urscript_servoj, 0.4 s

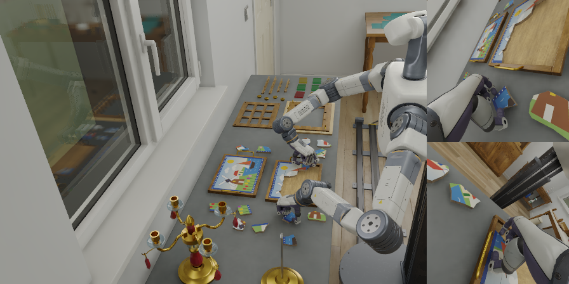R joints 56 35 -78 90 98 -93 -123, 410 -126 12, 2 16 -99, -99 14 0, 25, tips 16 19 107, 16 75 109, 6 44 63, -10 42 56, -22 42 51. L joints 29 62 -63 121 27 -47 28, 445 218 6, 10 13 -99, -80 61 -1, 20, tips 17 -22 107, 17 -69 108, 6 -44 64, -10 -41 57, -22 -41 52. Torso joints 664. Base. Camera 313 1415 1126, 27 -81 -53, -96 -26 -9
servoj([0.9716, 0.6042, -1.3658, 1.5645, 1.7155, -1.6177, -2.1384]) # right
rq_move(188) # right
set_thumb([0.016, 0.019, 0.107]) # right
set_index([0.016, 0.075, 0.109]) # right
set_middle([0.006, 0.044, 0.063]) # right
set_ring([-0.010, 0.042, 0.056]) # right
set_little([-0.022, 0.042, 0.051]) # right
servoj([0.5076, 1.0815, -1.1079, 2.1053, 0.4737, -0.8260, 0.4831]) # left
rq_move(202) # left
set_thumb([0.017, -0.022, 0.107]) # left
set_index([0.017, -0.069, 0.108]) # left
set_middle([0.006, -0.044, 0.064]) # left
set_ring([-0.010, -0.041, 0.057]) # left
set_little([-0.022, -0.041, 0.052]) # left
set_torso([0.664])
set_base([0.000, 0.000, 0.0000])

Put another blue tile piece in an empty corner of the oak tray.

servoj([0.9857, 0.6125, -1.3534, 1.5875, 1.7301, -1.6346, -2.1178]) # right
rq_move(173) # right
set_thumb([0.016, 0.016, 0.108]) # right
set_index([0.015, 0.079, 0.109]) # right
set_middle([0.006, 0.044, 0.065]) # right
set_ring([-0.010, 0.042, 0.057]) # right
set_little([-0.022, 0.041, 0.052]) # right
servoj([0.5523, 1.1160, -1.0843, 2.1729, 0.5429, -0.8834, 0.4723]) # left
rq_move(242) # left
set_thumb([0.017, -0.033, 0.103]) # left
set_index([0.019, -0.056, 0.103]) # left
set_middle([0.006, -0.045, 0.062]) # left
set_ring([-0.011, -0.042, 0.057]) # left
set_little([-0.021, -0.041, 0.052]) # left
set_base([0.000, 0.000, -0.0002])
